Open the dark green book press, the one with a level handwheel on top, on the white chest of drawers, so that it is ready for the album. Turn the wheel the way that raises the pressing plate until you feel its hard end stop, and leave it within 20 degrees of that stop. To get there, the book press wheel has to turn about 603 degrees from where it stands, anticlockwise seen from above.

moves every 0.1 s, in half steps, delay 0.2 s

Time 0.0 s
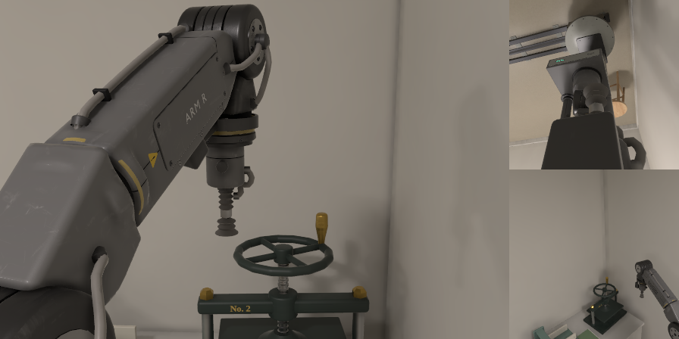C511 R492541382500600500600500493040e464537312

hold
R500496500
R500488500e500488500
R500478500e499474498
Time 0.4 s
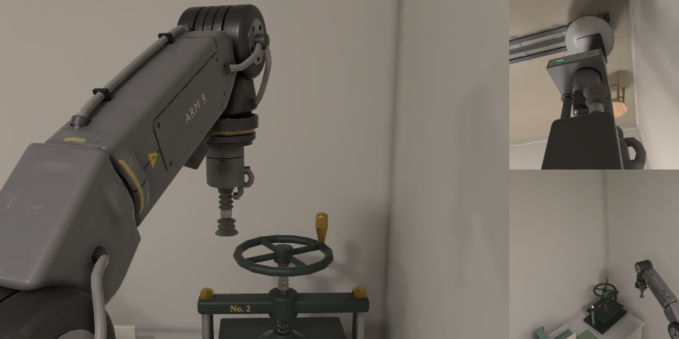C511 R492541382500600500600500493040e464537312

R500466500e499464498
R500456500e501460502
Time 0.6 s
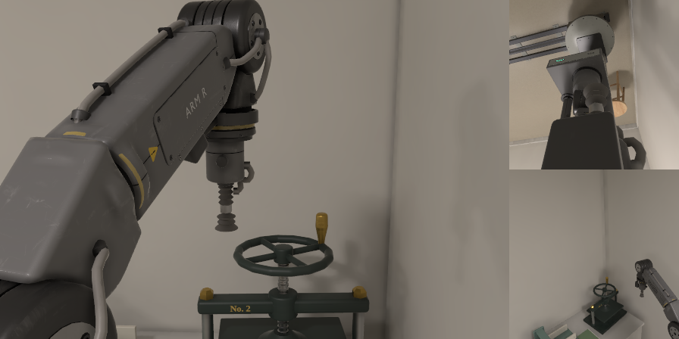C511 R492539382500600500600500493040e464537313

R500448500e503460505
R500448500e502458503
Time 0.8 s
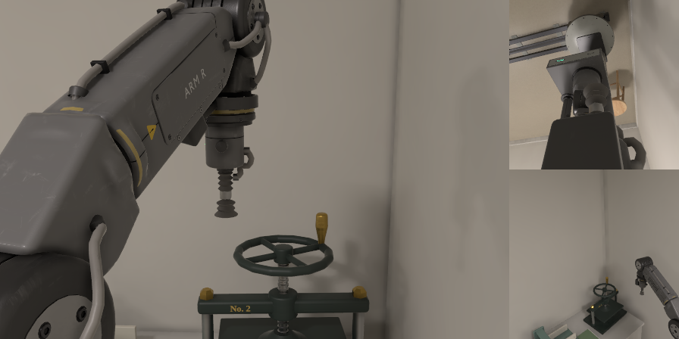C511 R492535382500600500600500493040e464533312

R500456500e500458500
R500456500e500458500
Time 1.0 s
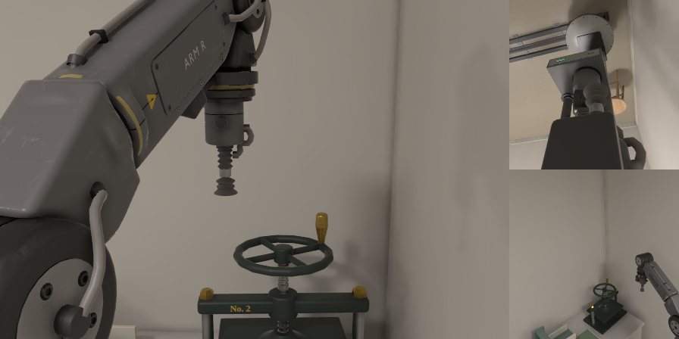C511 R492529382500600501600500493040e465528313

R500456500e500458500
R500458500e500458500
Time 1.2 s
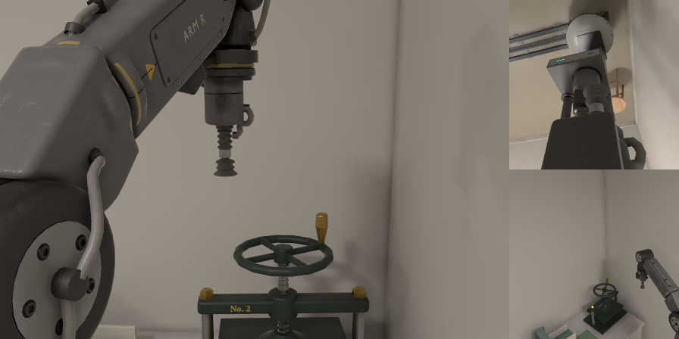C511 R492524382500600501600500493040e465523313

R500458500e500458500
R500456500e500458500
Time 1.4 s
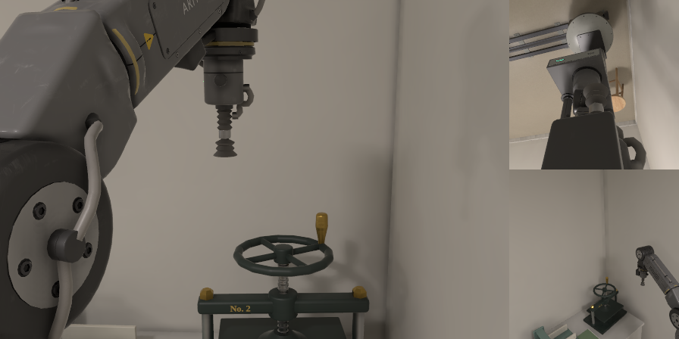C511 R492519381500600501600500493040e465518313

R500456500e500458500
R500456500e500458500
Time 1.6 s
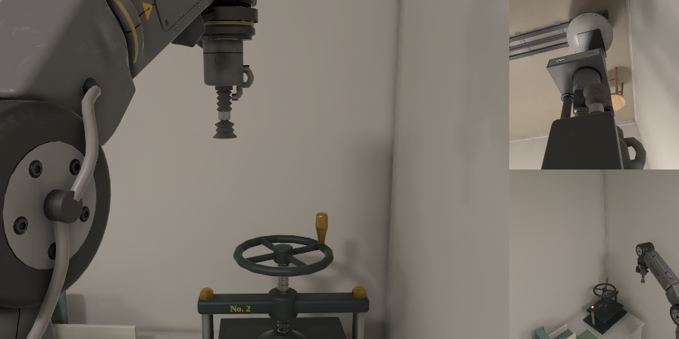C511 R492515382500600501600500493040e465513313

R500456500e500458500
R500456500e500458500
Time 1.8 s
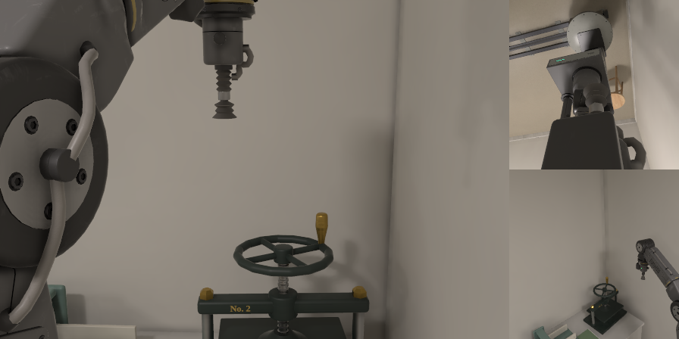C511 R492509382500600501600500493040e465508313

R500456500e500458500
R500458500e500458500
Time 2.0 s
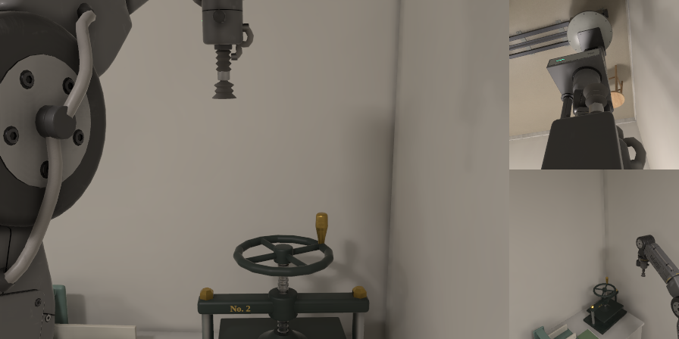C511 R492504381500600501600500493040e465503313

R500466500e498458497
R500476500e496464493
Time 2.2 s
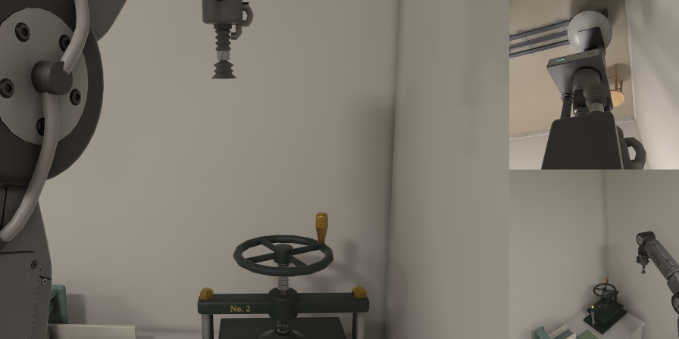C511 R492501382500600501600500493040e465498313

R500488500e498480497
hold
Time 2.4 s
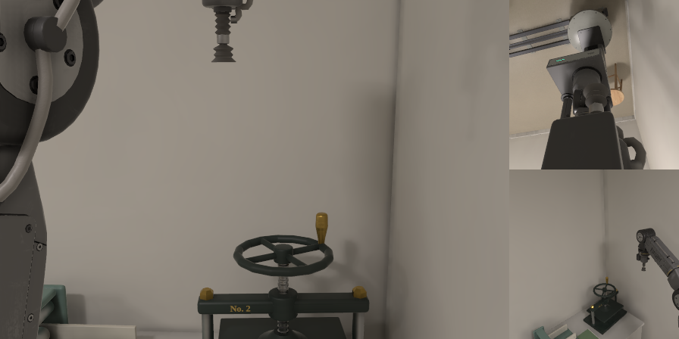C511 R492497382500600500600500493040e465494313

hold
R506514520508514505500
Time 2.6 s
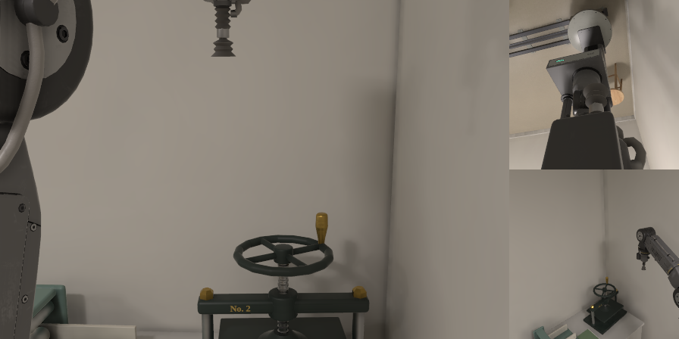C511 R492495382500600500600500493040e464491312

R512530540513528509500
R514536548514532510500
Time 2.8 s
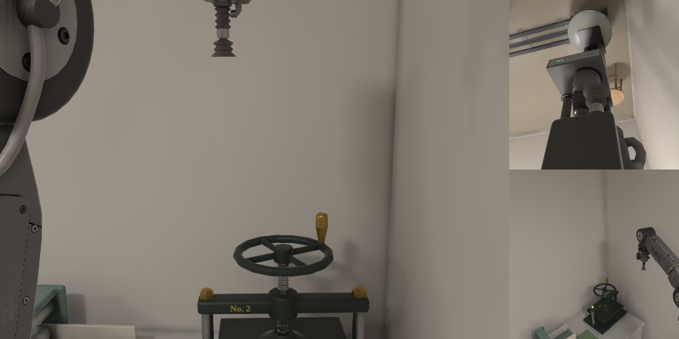C511 R492496382500600501600500492040e464491312

R513536546515532509500
R515536545515532509500
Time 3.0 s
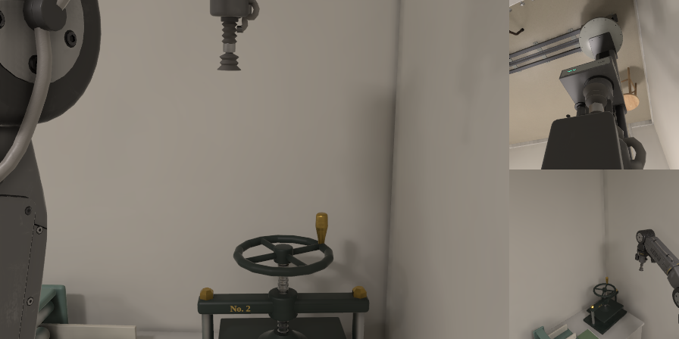C511 R494500387496600507598505480040e465491313

R513536546516530511500
R513536546516530511500
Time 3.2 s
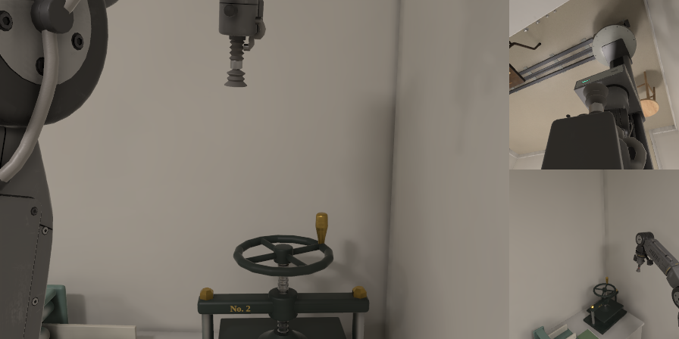C511 R495504392494599513594510468040e465492314

R512536545515532509500
R513536546515532509500
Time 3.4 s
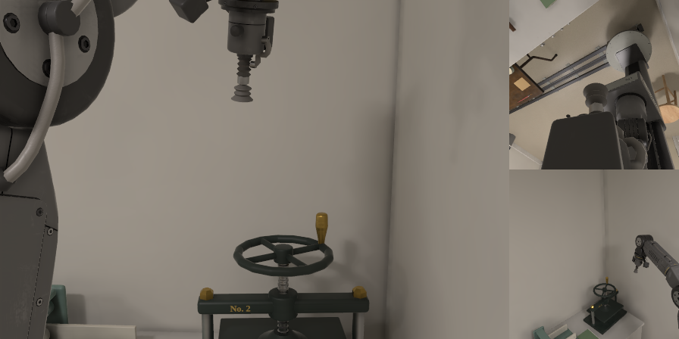C511 R497508398492598520589516458040e466492315

R513536546516532511500
R515536545516532511500
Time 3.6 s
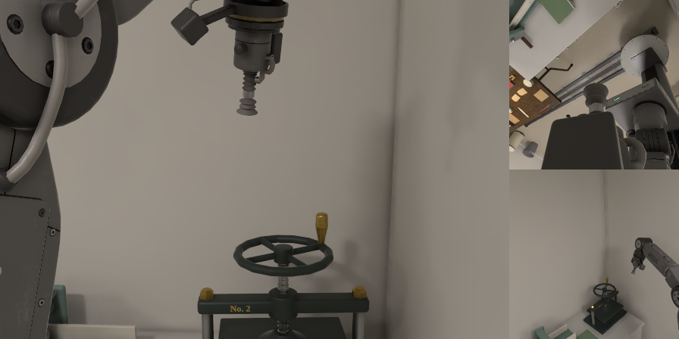C511 R498512403491596526583522449040e466492315

R514536544515532509500
R513536546515530509500
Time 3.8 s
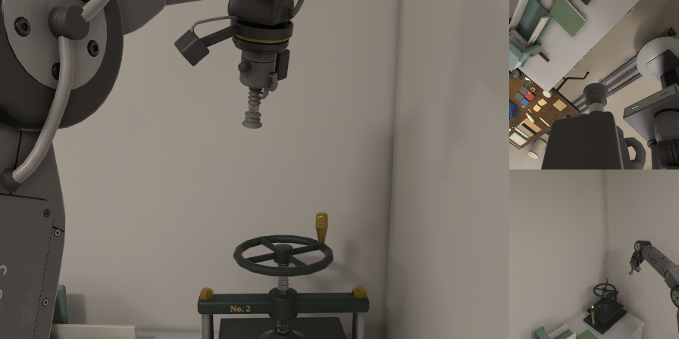C511 R500516408491594533575528440040e467492316

R513536546515530509500
R513536546515532509500
